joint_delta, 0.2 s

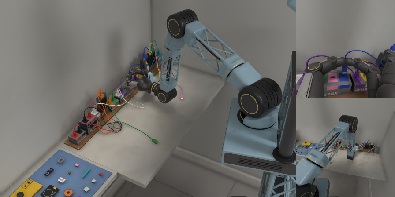R joints 36 68 1 106 -9 -85 83, 774 -451 932, 89 -45 3, -45 -88 11, 0, tips 0 -11 160, 30 114 165, 0 7 162, -30 114 165. Torso joints 591. Base. Camera 122 1434 2290, 22 -76 -61, -96 -27 -2

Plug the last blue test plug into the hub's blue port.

R500495500503499502500500t500506496i500497502m500491494r500497502 B500500500
